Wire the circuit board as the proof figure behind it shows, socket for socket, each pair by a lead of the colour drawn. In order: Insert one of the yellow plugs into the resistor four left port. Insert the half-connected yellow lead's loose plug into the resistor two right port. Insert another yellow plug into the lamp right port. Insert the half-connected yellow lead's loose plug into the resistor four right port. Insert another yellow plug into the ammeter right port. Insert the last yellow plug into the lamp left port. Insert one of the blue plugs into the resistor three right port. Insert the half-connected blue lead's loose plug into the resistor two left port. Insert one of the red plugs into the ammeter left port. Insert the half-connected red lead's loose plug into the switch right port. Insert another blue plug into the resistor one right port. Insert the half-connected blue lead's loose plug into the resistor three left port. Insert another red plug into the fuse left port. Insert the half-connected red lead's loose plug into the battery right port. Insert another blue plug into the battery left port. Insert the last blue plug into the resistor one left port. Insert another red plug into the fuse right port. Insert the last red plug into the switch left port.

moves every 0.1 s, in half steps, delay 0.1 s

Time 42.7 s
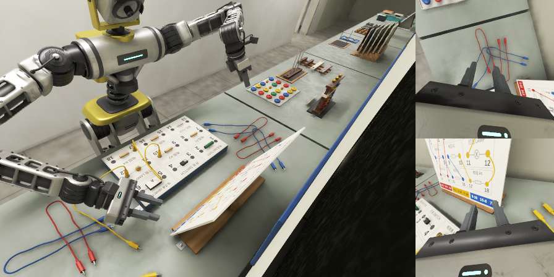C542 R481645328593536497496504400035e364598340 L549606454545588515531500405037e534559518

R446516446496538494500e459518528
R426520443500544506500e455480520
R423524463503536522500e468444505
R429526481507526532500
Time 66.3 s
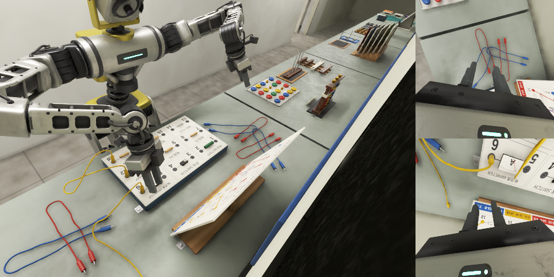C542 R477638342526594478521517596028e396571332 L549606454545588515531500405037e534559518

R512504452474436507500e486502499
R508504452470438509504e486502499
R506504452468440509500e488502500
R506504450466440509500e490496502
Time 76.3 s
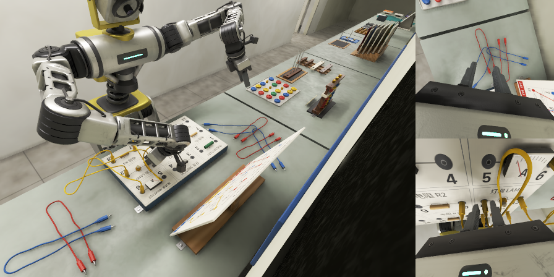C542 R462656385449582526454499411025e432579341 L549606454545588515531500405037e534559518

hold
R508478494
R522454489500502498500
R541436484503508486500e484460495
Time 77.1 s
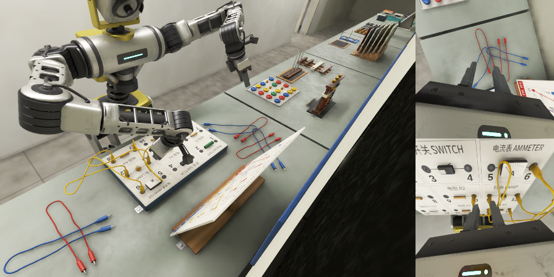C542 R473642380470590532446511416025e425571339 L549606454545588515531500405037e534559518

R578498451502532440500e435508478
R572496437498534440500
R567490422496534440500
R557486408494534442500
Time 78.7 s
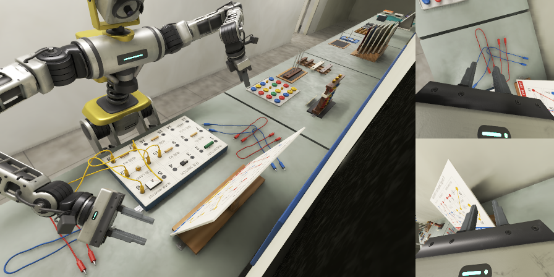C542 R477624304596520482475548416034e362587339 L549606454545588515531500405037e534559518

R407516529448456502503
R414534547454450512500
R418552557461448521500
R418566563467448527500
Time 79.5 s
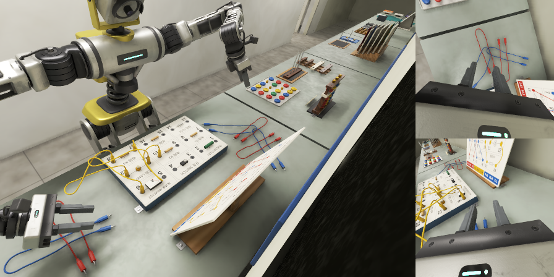C542 R438642321584542535539497408037e348585348 L549606454545588515531500405037e534559518

R469560529493476522500
R487538518496486512500
R498520508
hold
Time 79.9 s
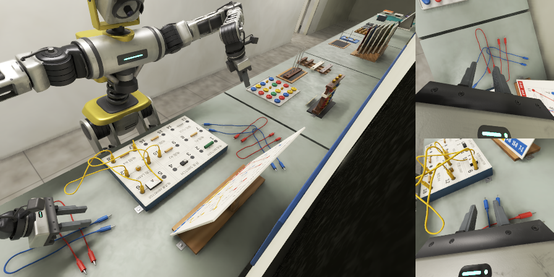C542 R430655328568557547557500418037e350586346 L549606454545588515531500405037e534559518

hold
hold
hold
R512514506500500500490
R522530513500500500484
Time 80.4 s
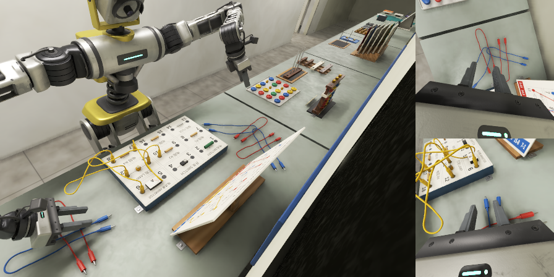C542 R430656328567557547557500418037e350586346 L549606454545588515531500405037e534559518

R525544517
R525546515
R518534511e525504485
R510520506
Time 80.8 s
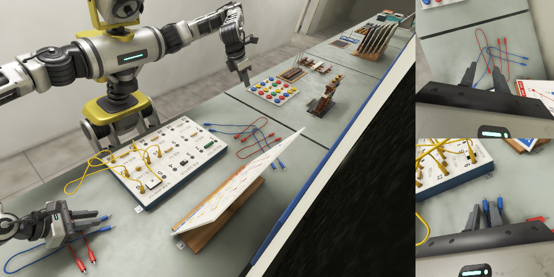C542 R435664331567557547557500418021e355588343 L549606454545588515531500405037e534559518

hold
R500504502
R500502502500500500479
hold
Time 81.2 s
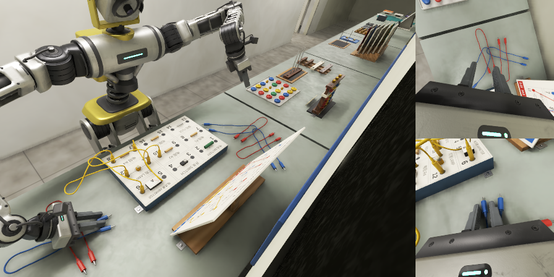C542 R437666332567557547557500418021e357588342 L549606454545588515531500405037e534559518

hold
R500502500
hold
hold
R502476500500500502500
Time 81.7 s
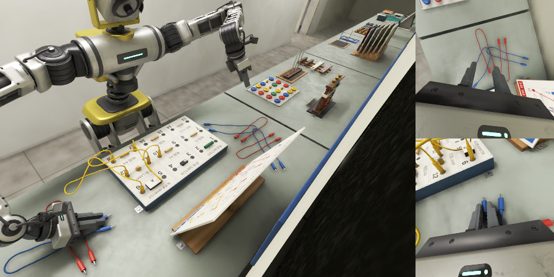C542 R437666332567557547557500418011e357588342 L549606454545588515531500405037e534559518

R502446502498498506500
R506416508491496516500
R509400520485494527500
R515404537481494539500
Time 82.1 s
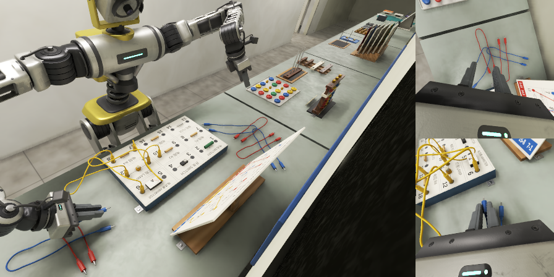C542 R437654334562564545559501419011e352585345 L549606454545588515531500405037e534559518

R518418551476496547500
R518436563472498551500
R519450571470500551500
R521464579468500549500
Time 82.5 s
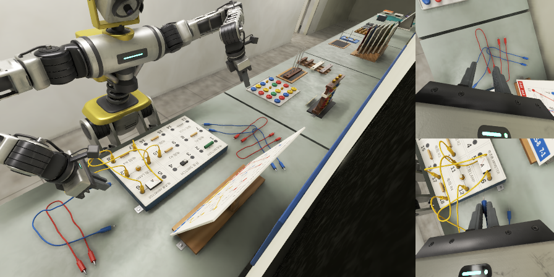C542 R441637345534588532560506420011e351582345 L549606454545588515531500405037e534559518

R521470587468502547500e606466448
R521476593468504545500e634452449
R520482597468504545500e668442460
R520490599470504543500e689452479
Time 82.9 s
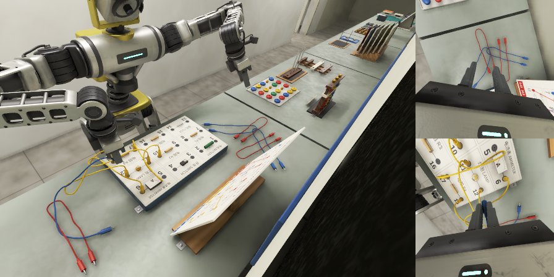C542 R445631364501600509557506418011e373575335 L549606454546588515531500405037e534559518

R520494601473502539500
R520500603473502537500
R520506605473502535500
R520514609473502533500
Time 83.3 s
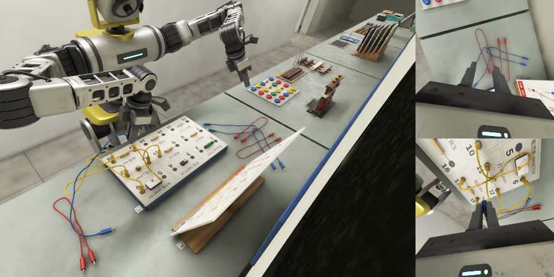C542 R450630385472595487554504416011e414566336 L549606454546588515531500405037e534559518

R520522609475500531500
R517544593479500525500
R512570566485500517500
R507578538492500508500e552546554
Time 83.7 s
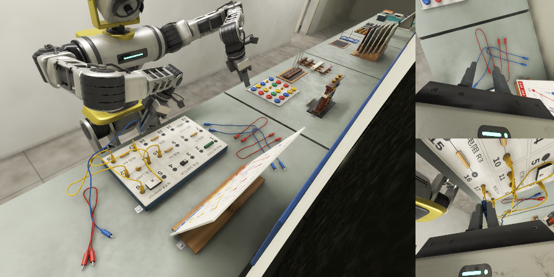C542 R454637406453584471553500415011e449568357 L550606454545588515531500405037e534559518

R503570516e525536527
R502550504
R500528500502498500500
R500512498
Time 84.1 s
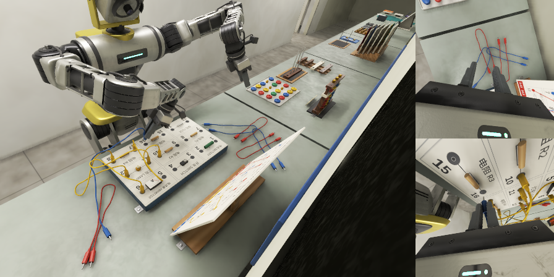C542 R454650410452582469553500415011e457577364 L549606454545588515531500405037e534559518

hold
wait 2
R500500500
R500502500
R500504498
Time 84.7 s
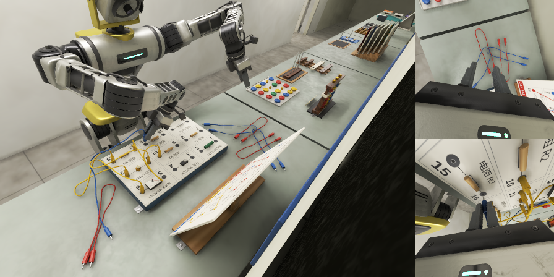C542 R454651409452582469554500416011e457578364 L549606454545588515531500405037e534559518

R500508498
R500510500
R500510502
R500510500
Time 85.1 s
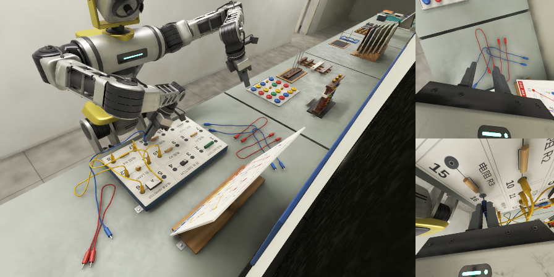C542 R454652409452582469554500416011e457578364 L549606454545588515531500405037e534559518

R500512500
R500512500
R500514500
R500512498
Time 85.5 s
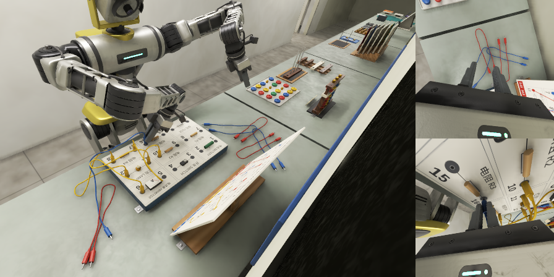C542 R454655409451582469554500416011e457580365 L549606454545588515531500405037e534559518

R500514498
R500516498
R500516498
R500518498
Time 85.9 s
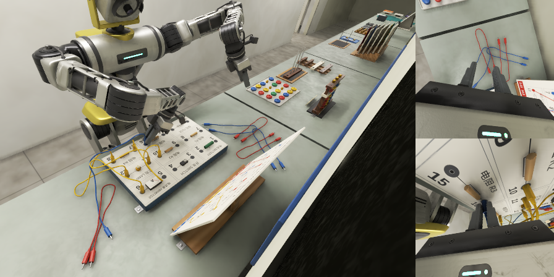C542 R454656409451582469554500416011e457581365 L549606454545588515531500405037e534559518

R500522498
R500500498500500500500
R500500498502500496500
hold
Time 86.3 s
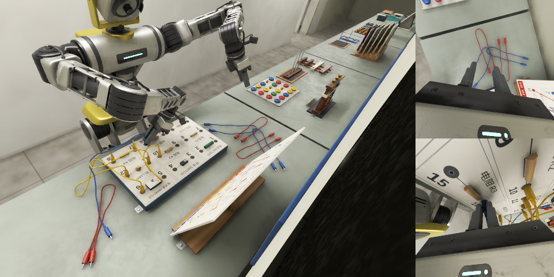C542 R454656409450581469553501415011e457581365 L549606454545588515531500405037e534559518

hold
hold
hold
R502500500500500500514
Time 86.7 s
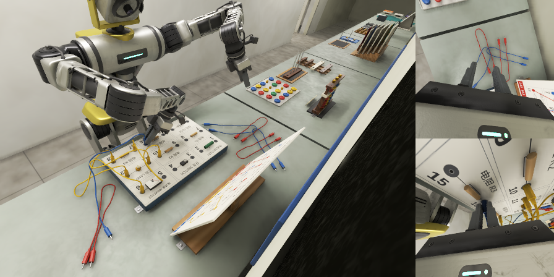C542 R454656409451582469554500416011e457581365 L549606454545588515531500405037e534559518

hold
R500500500
R498500500500500498500
hold
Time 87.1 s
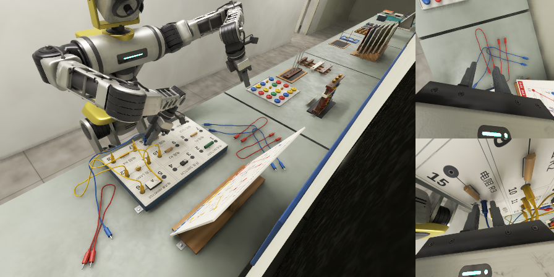C542 R454656409451582469554500416025e457581365 L549606454545588515531500405037e534559518

hold
R510478506
R518454513502500500500
R511438518516498501500
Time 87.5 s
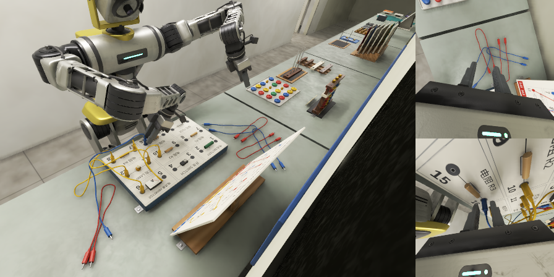C542 R455653410452582470553500415025e457580365 L549606454545588515531500405037e534559518

R497434524534498501500
R483446525552500502500
R475462529562502502500
R475468531566506500500
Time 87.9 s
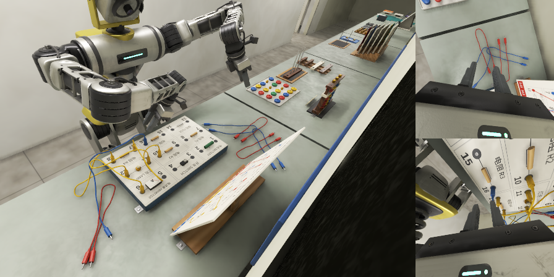C542 R454641415451587494554524419025e451576357 L549606454545588515531500405037e534559518

R481466531568508499500
R491460528566512494500
R501454522564518492500
R511450514562524490500
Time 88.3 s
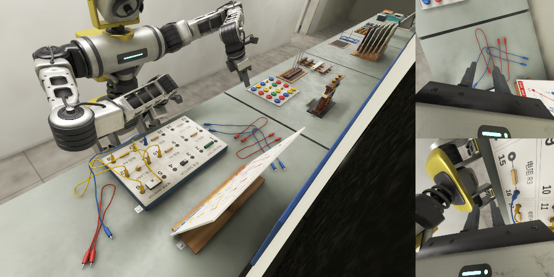C542 R451633421455580539550559437025e435585343 L549606454545588515531500405037e534559518

R520448505560528488503
R528448491557534486500
R537450479553540484500
R543456464545546482500
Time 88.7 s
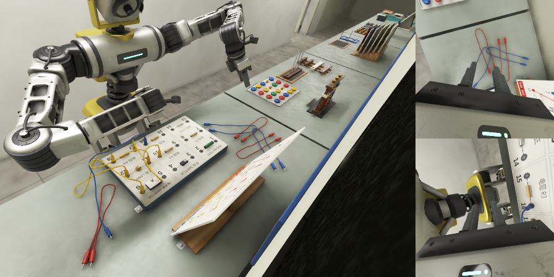C542 R456622421476558578545578456028e415595335 L549606454545588515531500405037e534559518

R546464446539550479500
R547474428531556479500
R543484414523560481504e388498508
R538498401513562482500e389488514
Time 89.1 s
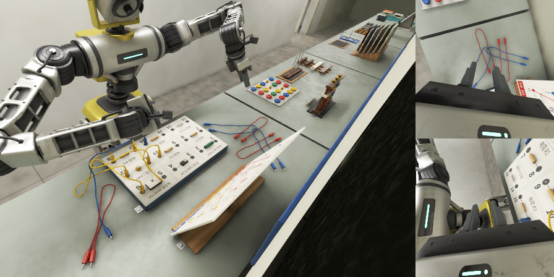C542 R466614408517535592541582461028e391600334 L549606454545588515531500405037e534559518

R530510389505564482500e391478520
R516524383497564486500
R505532378490564488503
R491540378482560491500
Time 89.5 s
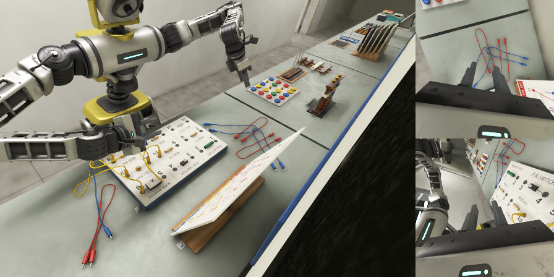C542 R471617384561529574529579445035e368596338 L549606454545588515531500405037e534559518

R478546381476558495500
R466550385472556499500
R456552388468552503503
R446554394462548507500
